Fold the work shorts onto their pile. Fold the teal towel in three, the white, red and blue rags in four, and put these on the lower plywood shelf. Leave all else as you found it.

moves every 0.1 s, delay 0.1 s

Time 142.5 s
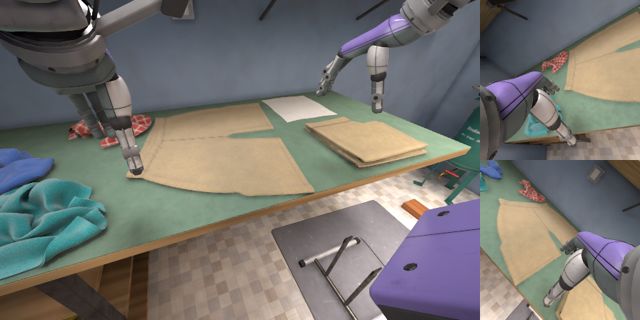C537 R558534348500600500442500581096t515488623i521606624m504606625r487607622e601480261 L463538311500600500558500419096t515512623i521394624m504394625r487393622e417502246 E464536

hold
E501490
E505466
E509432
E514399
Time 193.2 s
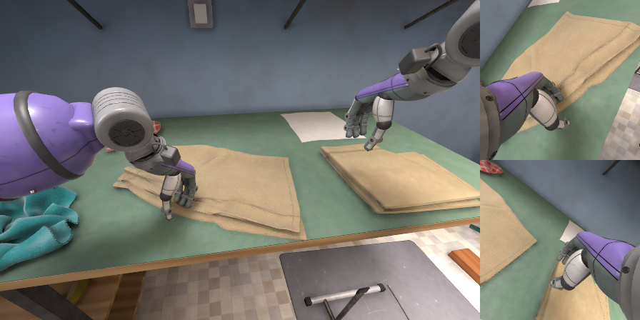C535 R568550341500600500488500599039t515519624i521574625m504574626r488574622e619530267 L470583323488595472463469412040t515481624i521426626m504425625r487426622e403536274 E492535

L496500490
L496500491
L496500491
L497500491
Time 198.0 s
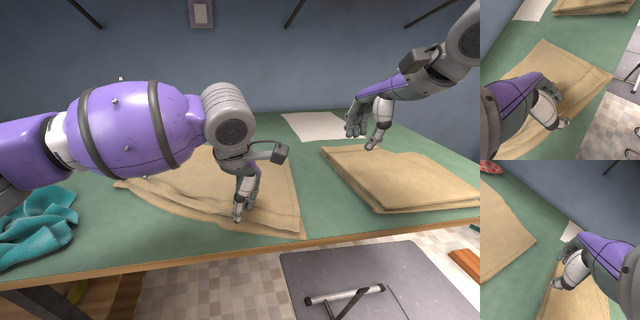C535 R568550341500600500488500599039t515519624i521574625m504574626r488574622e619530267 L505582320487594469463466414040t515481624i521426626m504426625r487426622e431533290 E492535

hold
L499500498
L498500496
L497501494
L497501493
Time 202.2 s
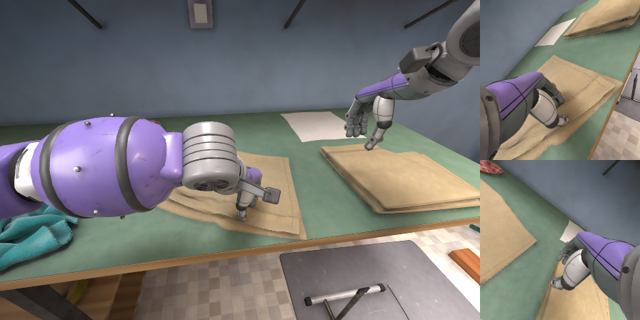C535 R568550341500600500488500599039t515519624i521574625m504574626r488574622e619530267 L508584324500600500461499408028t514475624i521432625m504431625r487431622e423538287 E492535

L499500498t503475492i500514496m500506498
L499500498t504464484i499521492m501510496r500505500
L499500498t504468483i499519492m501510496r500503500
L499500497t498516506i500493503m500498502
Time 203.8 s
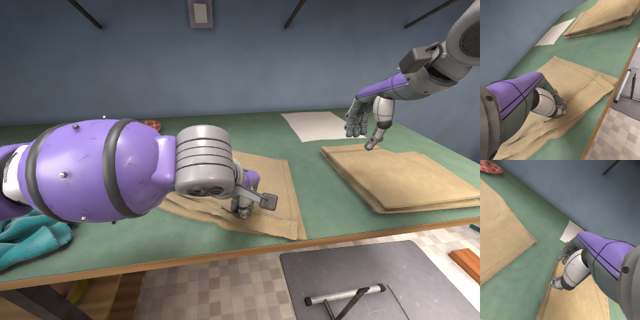C535 R568550341500600500488500599039t515519624i521574625m504574626r488574622e619530267 L506584321500600500461499408000t514458625i521450626m504449625r487453621e421538287 E492535

Lt506459476i497525487m501512493
Lt507459476i497525487
Lt507462477
Lt507463477m499513493
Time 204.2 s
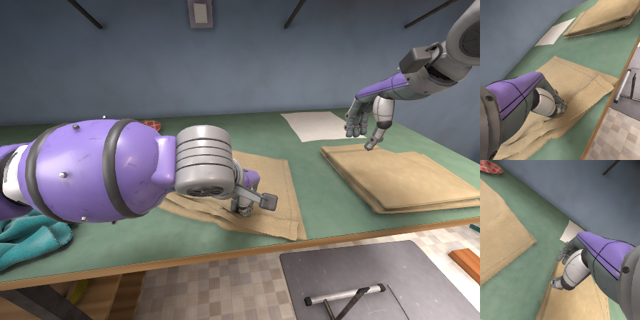C535 R568550341500600500488500599039t515519624i521574625m504574626r488574622e619530267 L506584321500600500461499408000t514453624i522451625m506449625r487453621e422538287 E492535

hold
hold
L500497498
L499494496
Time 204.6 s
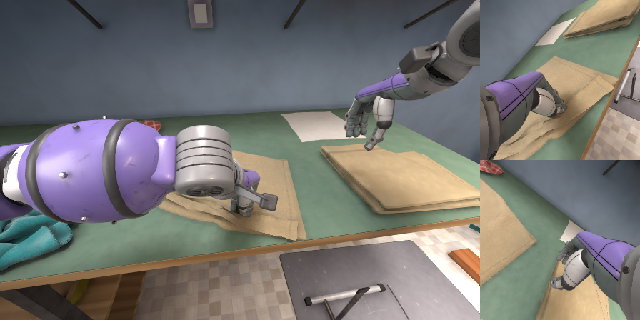C535 R568550341500600500488500599039t515519624i521574625m504574626r488574622e619530267 L506584321500600500461499408000t513453623i522452625m505449625r487453621e421538287 E492535

L498491495
L497490495
L497490495
L498490495
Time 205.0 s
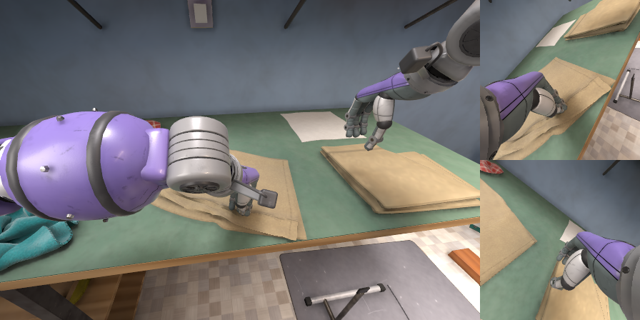C535 R568550341500600500488500599039t515519624i521574625m504574626r488574622e619530267 L505580319500600500461500408000t513453623i522452625m504449625r487453621e420536286 E492535

L498491495
L498493496t502503501i499498500m500501500r500496500
L499496498t502504501i500497501m499500501
Lt501499499i500501500m499501500
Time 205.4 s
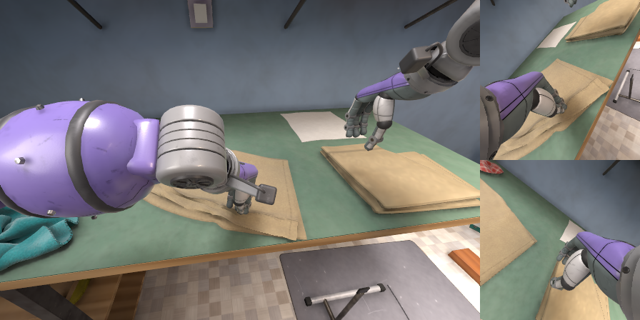C535 R568550341500600500488500599039t515519624i521574625m504574626r488574622e619530267 L504577317500600500461500408000t513456624i521448626m504449626r487450621e419535286 E492535

Lt501497498
Lt500500499i500502499m500500499
Lt501499499
Lt501497499m500501500
Li500502500m500501500
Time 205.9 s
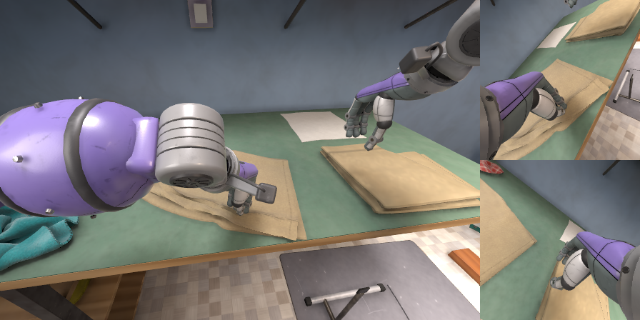C535 R568550341500600500488500599039t515519624i521574625m504574626r488574622e619530267 L504577317500600500461499408000t513457623i522449626m503449625r487449621e419534286 E492535

R498501502500499500500t500499500i500501500m500502500r500502500 L500497500500498500500t501498499i500501500
R493503505500495500500 L500490500500494500500t501502500i501498500m500497500r500497500
R489505508500493500500t500498500i500502500m500502500r500502500 L500486500500491500500t500507500i501494500m500494500r500494500
R488506509501492500500i500502500 L500486500501490499500t500512500i500490500m500491500r500491500e506487502
R488506509501491500500t501497500i500503500m500502500r500502500 L500490500501489499500t500507501i499494500m500495500r500495500
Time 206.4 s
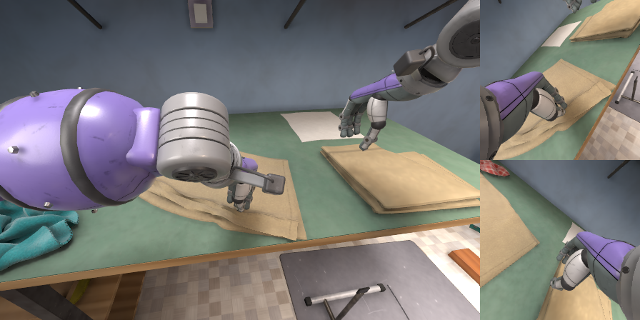C535 R564552344500600500481500598042t514518624i521575626m504576626r488576622e617531270 L505573317500600500470500405000t514460623i523445626m503445626r487445621e422531287 E492535

R487506510500491500500i500502500 L500494500500488500500t501508501i499492500m500493500r500493500
R486507511500490500500t500497500i500502500m500503500r500503500 L500497500500487501500i499496500
R484507512500489500500 L500498501500486500500t501507500i499493500m500493500r500493500
R483508512500489500500t500497500i500503500m500503500r500503500 L500499500500486500500t501503500i499497500m501497500r500496500
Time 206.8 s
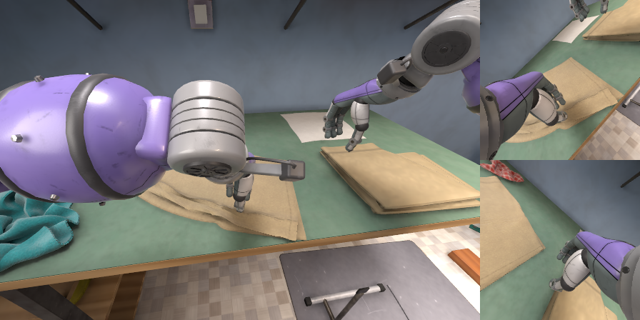C535 R559555348500600500467500594048t515515624i521578625m504578626r488579622e614532275 L504571317500600500487500401018t514469624i522437626m503437626r487437621e426529288 E492535

R482508512500489500500t500498500 L500499500500485500500t501506500i499494500m501494500r500493500
R481509513500488501500t500497500i500503500m500502500r500503500 L500498501500484500500t500503501i500497500m500496500r500496500
R481509513500488501500 L500498501500484500500t500507501i500493500m500493500r500493500e515489504
R481509514501488500500t500497500i500503500m500503500r500503500 L500499501500484500500t500503500i500497500m500497500r500497500e516484503
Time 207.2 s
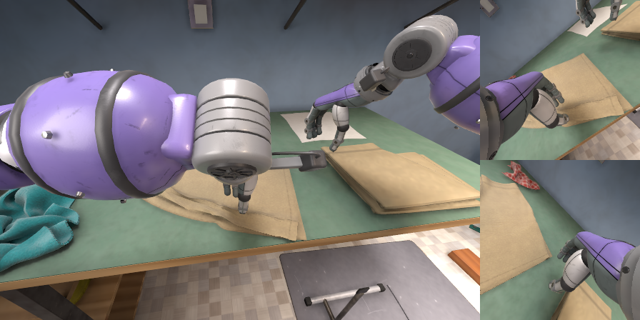C535 R551559354500600500451500587053t515512624i521581625m504581626r488582622e609534281 L504570318501600500510500401029t515475625i521431626m504431626r487430621e432527290 E492535

R480509514501487500500 L500499501500483501500t500507500i500493500m500493500r500493500e515480502
R480509513500488500500t500497500i500503500m500503500r500503500 L500499501500484500500t500502500i500498500m500498500r500498500e514481501
R481509513500488500500 L500499501500484500500t500507500i500494500m500493500r500494500e514482501
R482509512500488500500t500497500i500503500m500503500r500502500 L500500501499485500500t500502500i500498500m500498500r500498500e516484500
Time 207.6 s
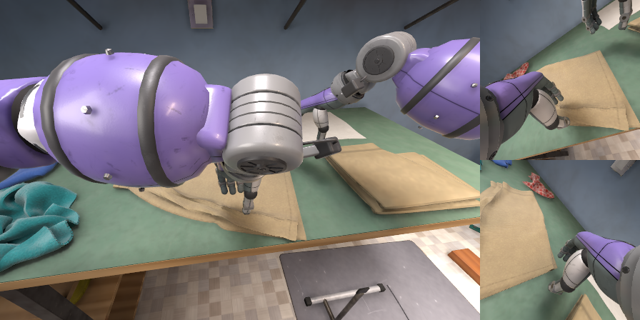C535 R543562360500600500436500577059t515510624i521584626m504584626r487585622e602535288 L504570318501600500534500406041t515481625i521425626m504425626r487425621e438519291 E492535

R482508512501489500500i500502500 L500499502500485500500t500507500i500493500m500493500r500493500e516482499
R483508511500490500500t500498500i500502500m500503500r500502500 L500500501500486500500t500502500i500498500m500498500r500498500e513483498
R484507510500490500500 L500499501500487500500t500507500i500493500m500493500r500493500e514482497
R485506510500491500500t500498500i500502500r500503500 L500499501500488500500t500503500i500498500m500498500r500498500
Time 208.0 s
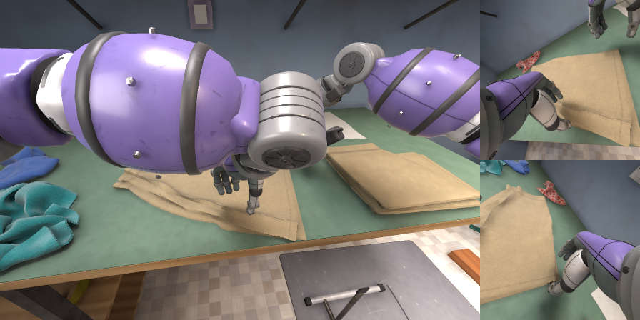C535 R535566365500600499424501565065t515507624i521586626m504587626r487587622e595537294 L504569318500600500554500416051t515486625i521420626m504420626r487419621e444511290 E492535

R485506509501492500500 L500500501500489500500t500507500i500493500m500493500r500493500e511492499
R486507508500492500500t500498500i500502500m500502500 L500501502500490500500t500503500i500497500m500497500r500497500
R487506508500492500500 L500500502500490500500t500506500i500494500m500494500r500494500
R490504506500494500500 L500500501500492500500e507495499
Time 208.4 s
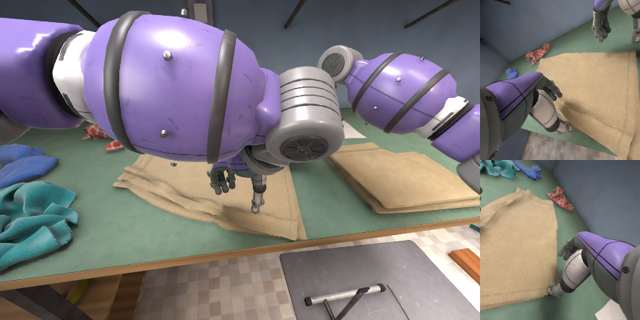C535 R529568369500600500416501555068t515505625i521588626m504589626r487589622e587538298 L504569319501600500567500426063t515492625i521414626m504414626r487413621e448510290 E492535

R495502503
hold
hold
hold
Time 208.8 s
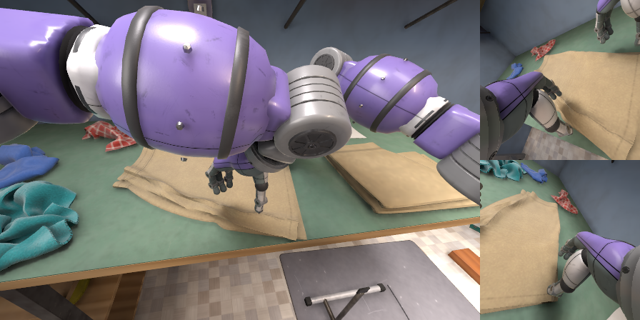C535 R527569370500600500414500551069t515505625i521589626m504589626r487589622e585538299 L504569319501600501571500429070t515495625i521411626m504411626r487410621e449508290 E492535

B501498504
B504493516
B508486534
B512480549
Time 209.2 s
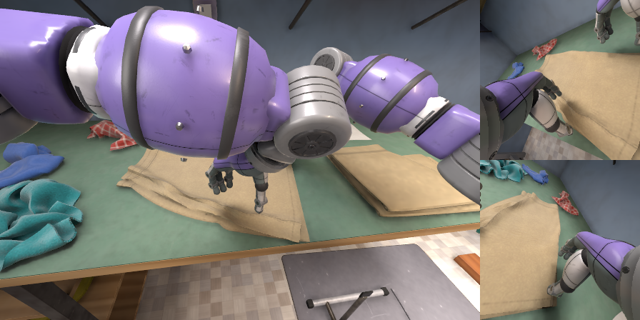C535 R527569370500600500414500552069t515505625i521589626m504589626r487589622e586538299 L504569319501600501570500429070t515496625i521411626m504411626r487410621e449508290 E492535

B515474561
B517472566
B517472567
B515476560
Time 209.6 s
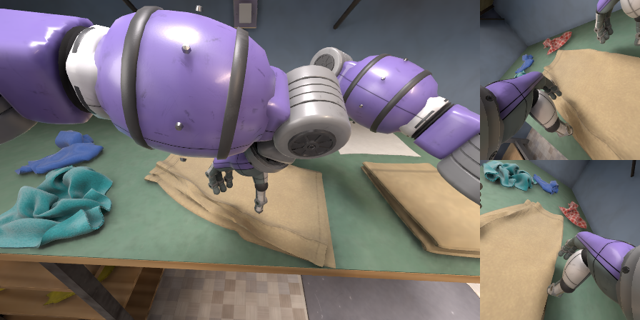C535 R527569370500600500414501552069t515505625i521589626m504589626r487589622e585538299 L504569319501600501570500429070t515496625i521411626m504411626r487410621e449508289 E492535

B512479551
B508485535
B504493517
hold
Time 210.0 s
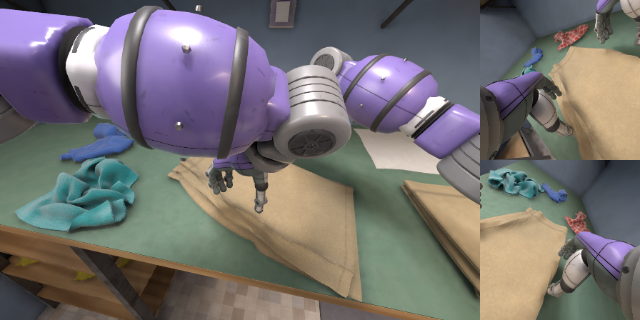C535 R527569370500600500414501552069t515505625i521589626m504589626r487589622e585538298 L504569319500600500570500429070t515496625i521411626m504411626r487410621e449508289 E492535

hold
hold
hold
L500500500
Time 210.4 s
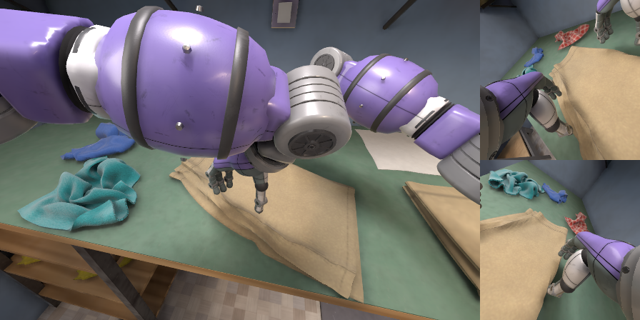C535 R527569370500600500414500552069t515505625i521589626m504589626r487589622e586538299 L504569319501600501570500429070t515496625i521411626m504411626r487410621e449508289 E492535

hold
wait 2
R500506499 L501506504500499500500
R499512497 L502512508500497500500
R500518497 L503518509500495500500
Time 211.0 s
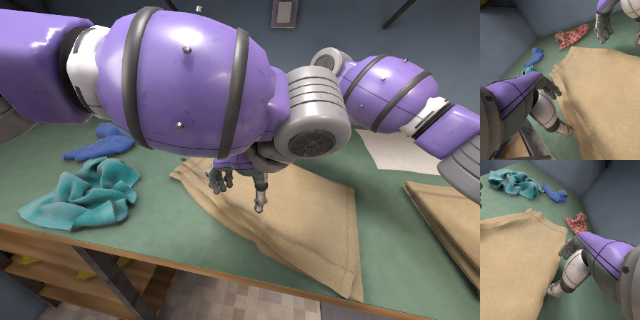C535 R527571370501600500414501552069t515505625i521589626m504589626r487589622e586539298 L505571320501600500571500430070t515496625i521411626m504411626r487410621e450510290 E492535

R500520498500500501500 L503520508500495500500
R500522499 L502522504
R499521500 L500521502500498500500
R499520500 L500520500
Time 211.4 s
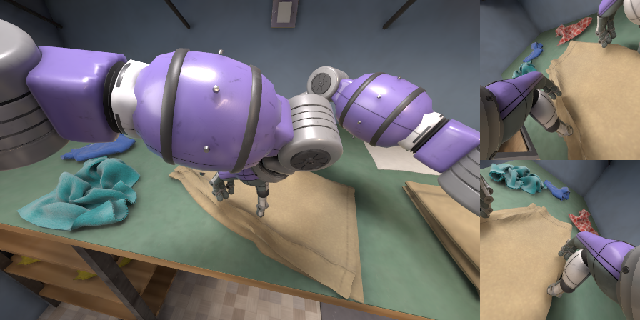C535 R527579369500600500414500552069t515505625i521589626m504589626r487589622e587544297 L506579323500600500575500434070t515496625i521411626m504411626r487410621e453516292 E492535

R500517500 L500516500
R500510500 L501510500
hold
Lt501495500i500502500m500502500r500505500
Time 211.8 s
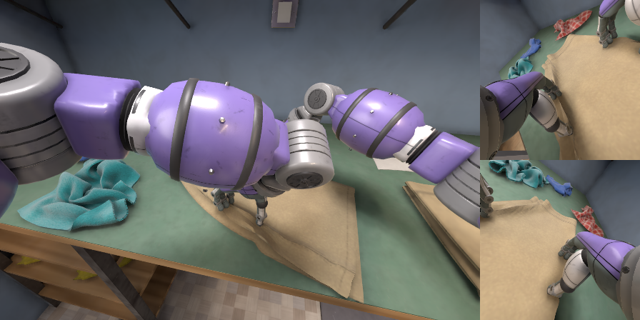C535 R527585369500600500414500552069t515505625i521589626m504589626r487589622e588546297 L506585323500600500576500435070t515496625i521411626m504411626r487410621e454518293 E492535

Lt501485500i500507500m500505499
R500501500t501499500 L499500500t501477498i500512500m500508499
R500502500 L499501500t501483498i500510499m500507499r500504500
R500503500 L500503500i500509499m500509500r500509500
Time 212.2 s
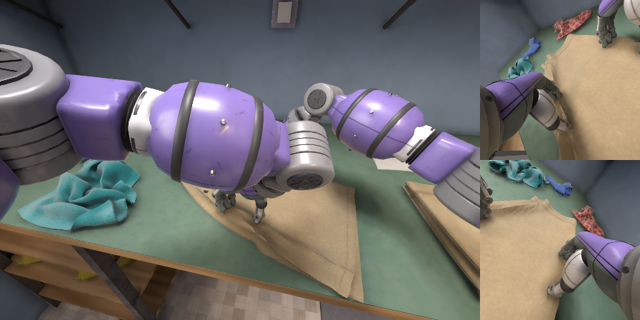C535 R527585369500600500414500552069t515505625i521589626m504589626r487589622e587546297 L506585323500600500576500435052t515482625i521417626m504415625r487415621e453518293 E492535

R501504500 L500505500i500507499m500509500r500513500
R501504500m501500499 L500505500t499502500r500511500
R500504500 L500504500m500505500r500508500
Rt499499500 L501504499t499503501
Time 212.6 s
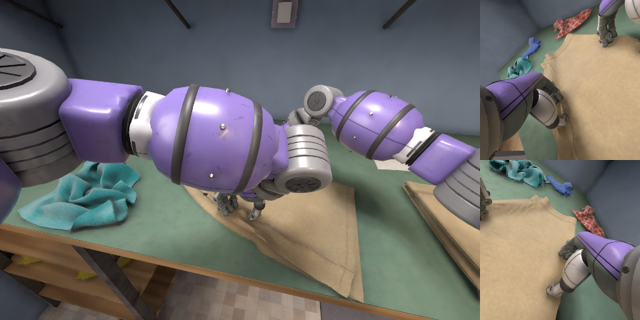C535 R527586369500600500414500552069t516504625i521589626m504589625r487589622e588547297 L505586323500600501576500435035t516475623i521425625m504426625r487428621e453519293 E492535

R501504500 L501505499t499503501i500502500r500503500
R501504500
R501505500m499500501 L501504499
Lr500501500
Ri500501500 Lt499504500
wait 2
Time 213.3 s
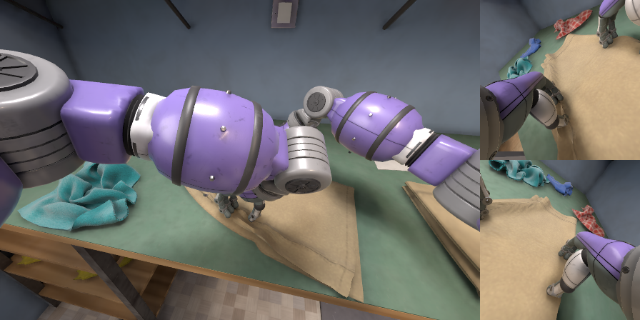C535 R527586369500600500414500552070t515504624i521589626m504589625r487589622e588547297 L505586323500600501576501435035t515476623i521425625m504427625r487432621e454520293 E492535

Rt500505500i500498500m500498500r500496500 Lt500504501i500500501m500500501r500498500
R501506500t501519499i500490500m500494500r500495500 Lt500509502i500495501m500495501r500491501
Rt502532496i500482499m500490499r500495500 Lt500514501i500490500m500489500r500486501
Rt502533495i500482499m500489499r500495500 Lt500514501i500489500m500487500r501486500
Rt501523496i500487498m500490499r500492500 Lt500514500i500489500m500488500r500489499
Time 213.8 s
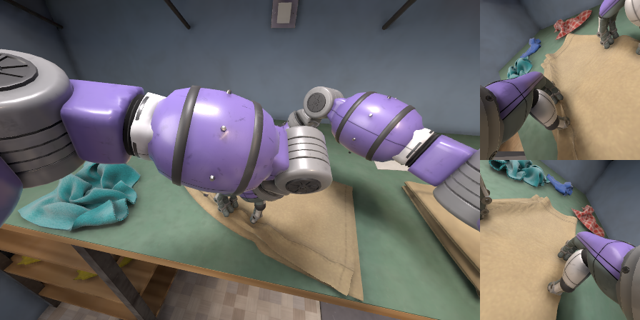C535 R527586369500600500414500552053t516514624i521581626m504584625r487585622e588547297 L506586323500600501576501435044t515481624i521422626m504423625r487424622e454520293 E492535

Rt499508499i500492499m500491500r500488500 Lt500513499i500491499m500490500
R500505501t499499501m500493500r500488500 L500505500499500500500t500513499i500491499m500492500
R501506500t498496501i500497500r500490499 Lt500511499m500493500
R501506500t498496501m500497500r500493499 L500504500t500511500i500494500m500494501r500499500
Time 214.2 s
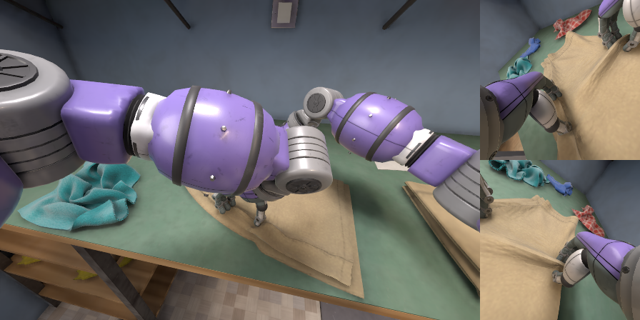C535 R527587369499600500414499552024t517532622i521571625m504573624r487573622e588547297 L506587323500600501576500435061t515490624i521414625m504414624r487413621e454520293 E492535

Rt498495502 Li500496500
Rt498494502i500500501m500499501r500499500 Lt500502500i500501500m500499501r500504500
R502507500t498488502i500506501m500505501r500507501 L500505500t500488499i500509500m500503500r500506500
R502507500t498481502i500512501m500511501r500513500 Lt501472497i500517500m500508500r500505500
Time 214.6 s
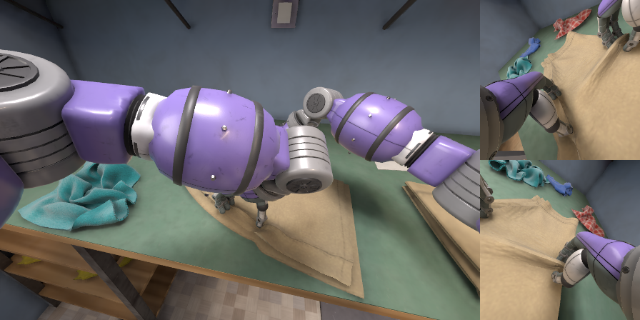C535 R526586369499600500414499552025t517531623i521570625m504571625r487568622e588547297 L506587323500600501576500435067t515493624i521412625m504412625r487415621e454520293 E492535

Rt498479501i500514500m500513500r501513500 Lt503460491i499525498m500512499r500503500
Rt498478501i500512500m499512500r501513499 Lt502471494i499519498m500512499r500505500
Rt498480501i500509500m499508500r500506500 Lt501490498m500510499r500509500
Rt498482500i500507499m499506500r500503500 Lt499505503i500507499m500508500r500512500
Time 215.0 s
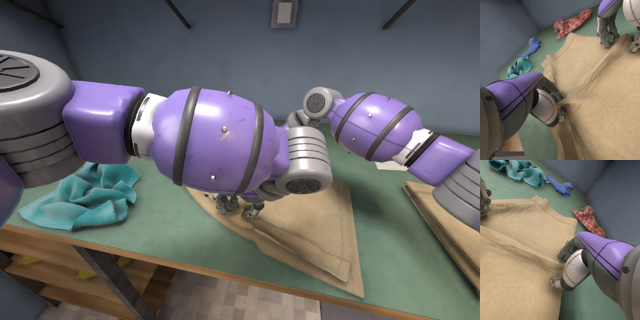C535 R526586369499600500414499552052t516517624i521583625m504584625r488585622e588547297 L506587323500600501576501435017t517458618i521429624m504423624r487421621e454520293 E492535

Rt498484500 L501505499t499509504i500505500r500510500
Rt498486499 Lt499509503i500503500m500504501r500507500
R503506500t499488499i500501500 Lt499507502r500504500
Rt500496500i500499501m499500501r500496500 Lt499507502i500501501m500501501r500501500
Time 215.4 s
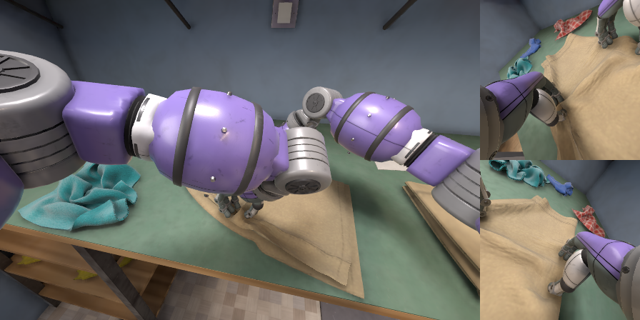C535 R526586369500600500414500551065t515507624i521588624m504586625r487586622e588547297 L505587324500600501576501435021t516466622i521431624m504428625r487433621e454520293 E492535

R503506501t501517500i500489501m500496500r500495500 Lt499512502i500495501m500497501r500493501
Rt502536496i500479499m500491499 Lt499518502i500489501m500492501r500487501
R502507501t503546489i500473496m500488498 Lt499519501i500488500m500491500r500487500
Rt502538488i500477495m500487498r500494500 L500505499t500518501i500488500m500491500r500490499
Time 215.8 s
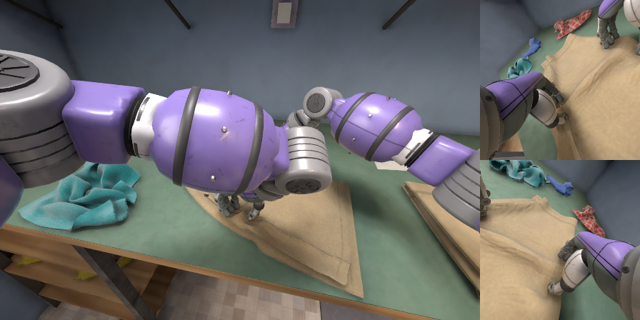C535 R527587369500600500414500552040t516523624i521576625m505580624r487582622e588547297 L506587323500600501576501435036t515476624i521427625m504424625r487425622e454520293 E492535

R500506501t501519494i500485497m500488499r500489500 Lt500515500i500489500m500492500
Rt499501501i500491499m499492500r500487500 Lt500514500i500491500m500494501
R502506500t498495503i500495500m499496501r500489500 Lt499513500i500493500m500495501
Rt498494503i500496500m500497501r500492500
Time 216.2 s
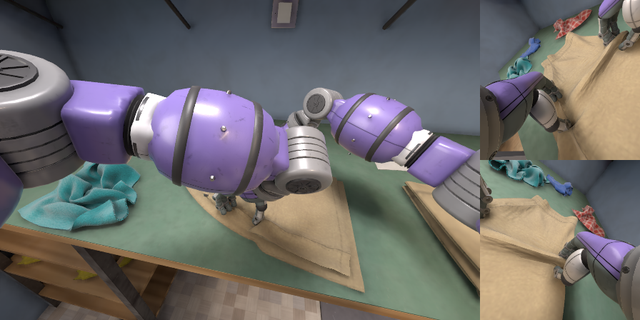C535 R527587369499600501414499552012t518541619i521566624m505569623r487572622e588547297 L506587323500600501576500435054t516487624i521418625m504418624r487417621e454520293 E492535

R502507500t498494502i500497500r500494500
Rt498494502i500499500m500500501r501497500 Lt500499501i500500501m500499501r500505500
Rt498487503i500505501m500505501r500505500 Lt501482499i500509500m500504500
Rt498481503i500512501m499511501r501511500 Lt502467494i500518498m500508499
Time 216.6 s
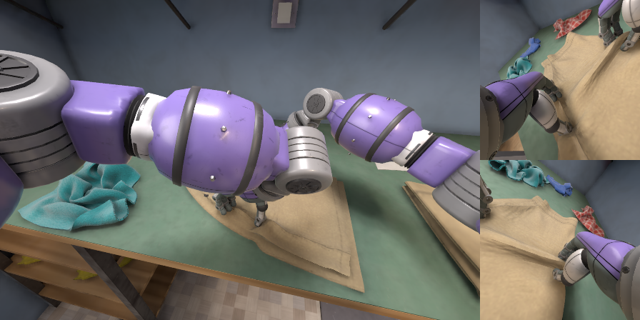C535 R526587369499600501414499552015t517536621i521566624m504567624r487565622e588548297 L506587323500600501576500435058t515490624i521417625m504418625r487420621e454520293 E492535

Rt498479503i500513501m500512501r500511499 Lt503456487i500525495m500512498
Rt498479502i500513501m500511501r500512499 Lt503468489i500521495m500513498r500506500
Rt498480501i500511500m500508500r500509499 L501504500t501489497i499513498m500511499r500510500
Rt498481500i500509500m499506500r500504500 Lt499507504i499505500m500507500r500511500
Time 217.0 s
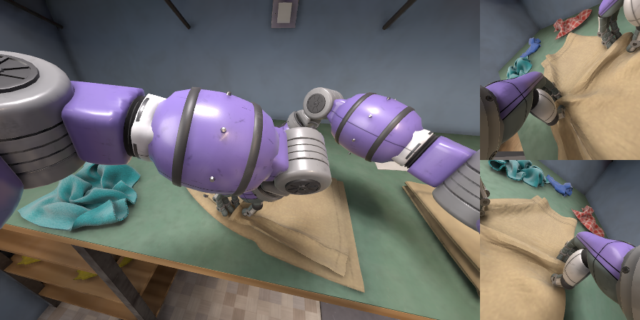C535 R526587369499600501414499552037t516524623i521575625m504577625r487577622e588547297 L505587323500600501576501435006t518452616i521435623m504428623r487424621e454520293 E492535

R502507500t498484500r500499500 L501504499t498512506i500502501m500504501r500509500
Rt498486501m499503501 L501505499t498512505i500501501r500506500
Rt499495501i500502501 Lt499509504i500499501m500502501r500504500
Rt500510500i500495500m500498500r500495500 Lt499506502r500503500
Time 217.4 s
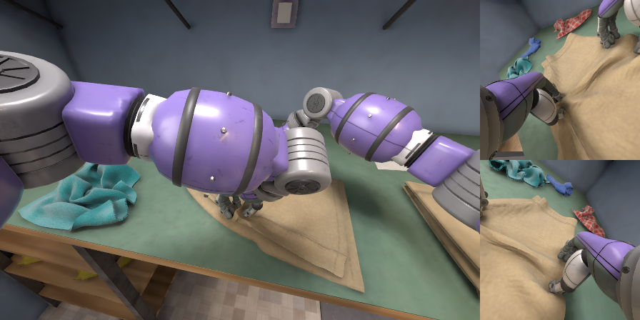C535 R526587369499600500414499551054t515512624i521581625m504581625r487580621e588547297 L505587324500600501576501435012t516462621i521438624m504433624r487436621e454520293 E492535

Rt502522497i500487499m500494499 Lt500505502i500498501
Rt502531493i500482497m500492498 Lt500505502
Rt502524495i500486498m500493499r500497500 Li500498501
Rt501512498m500495500r500494500 Lt500506501i500497501m500500501r500499500
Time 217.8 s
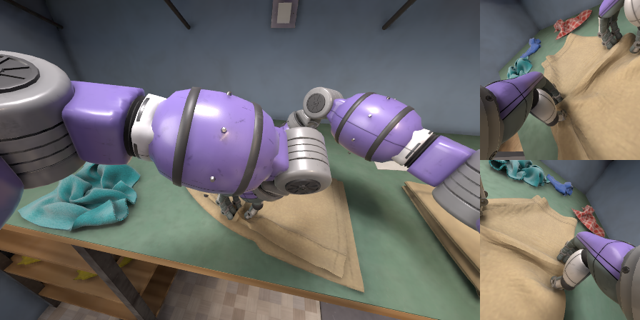C535 R527587369500600500414499552024t516533621i521570624m504574623r487576621e588547297 L505587324500600501576501435015t516465623i521437624m504433624r487439621e454520293 E492535

Rt499499501i500495500m500496501r500493500 L501505499t500511501i500492501m500496501r500493501
Rt499496502i500497500r500493500 Lt499516501i500488501m500491501r500488500
Rt499495502i500498501r500495500 Lt499515501i500487501m500490500r500489500
R502507500t499494502r500496500 Lt500514501i500487501m500490501r500490500
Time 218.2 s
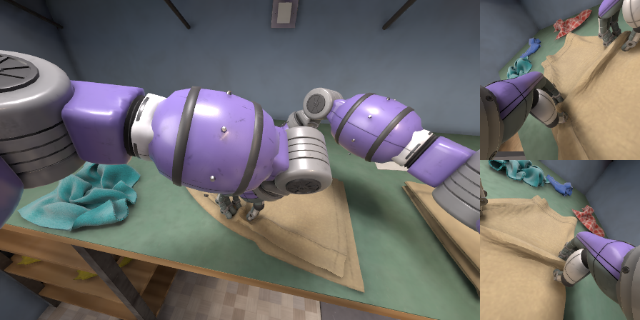C535 R526587369499600501414499552019t516535621i521568624m504570624r487568622e588547297 L506587323500600501576500434028t515474623i521432624m504430624r487430622e454520293 E492535

Rt499494502i500499501m500500501 L500505500t500512501i501488501m500492501
Ri500499500m500500501 Lt500511501i501489501m500494501
Rt499495502r500498500 Li501490501m500495501
R502508500t499495501i501500500r500499500 Lt500498501i500498501m500499501r500504500
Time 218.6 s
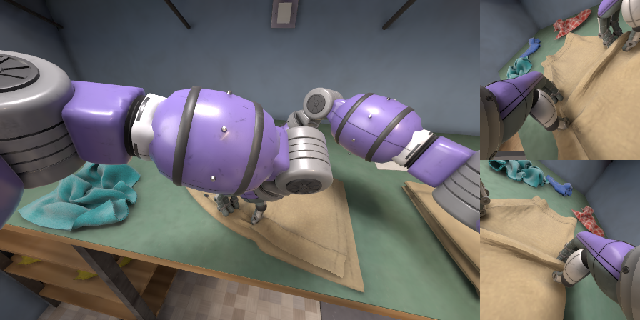C535 R526587369499600501414499552021t516532623i521568625m504570625r487566622e588548297 L506587323500600501576500435043t515482624i521425625m504423625r487423622e454520293 E492535

Rt499492501i500503500m500502500r500504500 Lt501489499i500505500m500502500r500506500
Rt499488501i500506500m500504500r500508500 L500504501t502478495i499511498m500506499
Rt499488502r500509500 Lt503471492i499516497m500508499
R502507500t499487502i500507501m499504501 L500505500t501482495i500512498r500502500
